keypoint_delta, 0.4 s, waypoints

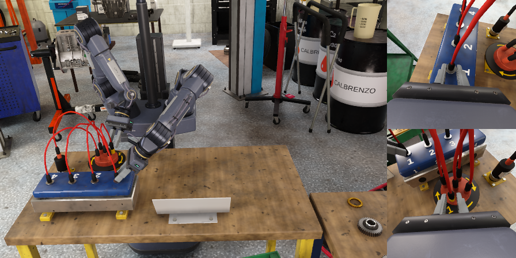R -379 737 1211, -28 70 -65, -92 1 40, 24. L -305 730 976, -71 70 -8, -11 -1 99, 24. Base. Camera 865, -2 49 87, 100 5 0

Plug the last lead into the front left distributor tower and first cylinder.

R517452538 L541451504 B500500500
